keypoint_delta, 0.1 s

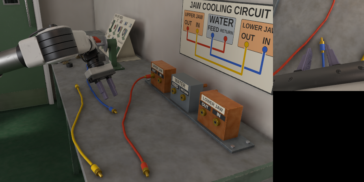R -109 408 915, 42 80 -43, -72 0 -70, 36. Base. Camera 1334, 0 39 92, 100 1 0

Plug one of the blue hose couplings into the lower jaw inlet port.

R496512493497498495495498498 B500500500
